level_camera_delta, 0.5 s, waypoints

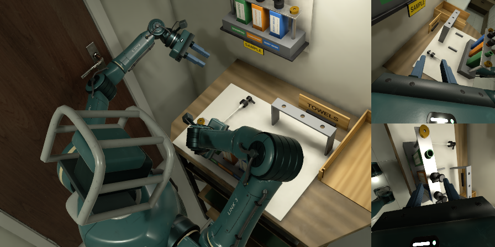R -86 968 626, 21 84 49, 58 -51 63, 50. L -131 973 990, 75 57 -33, -40 0 -92, 38. Base. Camera 1203, -16 80 58, 98 20 0

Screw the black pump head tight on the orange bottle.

R508498508457409474500 L500500500 B500500500
